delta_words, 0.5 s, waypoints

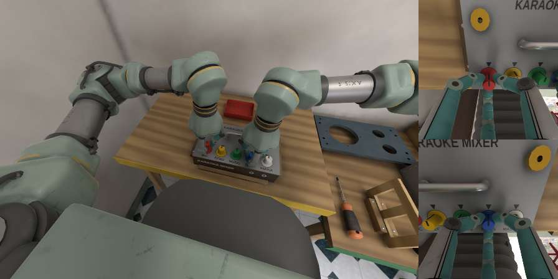R 136 414 256, 0 100 1, 71 0 -70, 14, tips 0 -15 146, 13 8 146, -13 8 145. L -10 402 293, 0 100 0, 96 0 27, 14, tips 0 17 146, 12 -7 146, -12 -8 146. Base. Camera 488, 0 79 62, 100 0 0

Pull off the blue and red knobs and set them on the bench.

R down 10 tipnear 1 close 14t500522488i476485482m524486483 L up 8 tipaway 0 close 14t500486493i484511489m517511489 B500501500
